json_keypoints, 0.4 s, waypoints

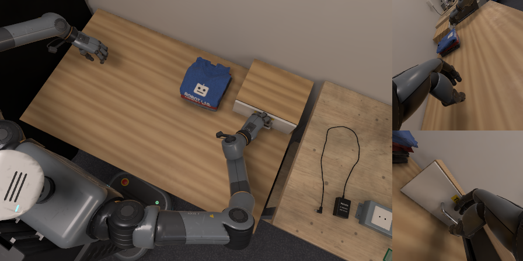R 660 -397 75, 44 -31 -84, 88 -1 47, 38, tips 17 19 123, 26 74 125, 6 74 124, -15 75 121. L 534 348 148, -1 0 -100, -40 92 0, 28, tips 17 -24 123, 26 -69 124, 6 -69 124, -15 -69 121. Base. Camera 193 -369 1196, 26 16 -95, 52 -86 0
{"right": {"points": [607.0, -359.0, 175.6, 634.3, -396.4, 61.1, 685.9, -396.7, 88.4], "thumb": [16.8, 19.2, 123.3], "index": [26.0, 74.1, 124.5], "middle": [5.6, 74.1, 124.5], "ring": [-15.1, 74.5, 120.7]}, "left": {"points": [535.6, 348.1, 268.3, 524.5, 369.7, 148.3, 543.9, 325.5, 148.3], "thumb": [16.6, -24.4, 123.4], "index": [25.5, -69.1, 124.4], "middle": [5.6, -69.0, 124.5], "ring": [-14.6, -68.9, 120.8]}, "base": [0.0, 0.0, 0.000]}

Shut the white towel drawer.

{"right": {"points": [611.6, -358.6, 175.5, 638.5, -396.1, 60.8, 690.8, -396.3, 88.4], "thumb": [17.3, 19.1, 123.6], "index": [26.0, 75.0, 124.2], "middle": [5.6, 76.4, 125.0], "ring": [-15.5, 74.5, 120.7]}, "left": {"points": [536.2, 348.5, 267.9, 525.0, 370.4, 148.0, 544.1, 325.5, 147.9], "thumb": [16.4, -24.5, 123.7], "index": [25.8, -69.5, 124.6], "middle": [5.6, -69.8, 124.5], "ring": [-14.1, -69.0, 120.7]}}
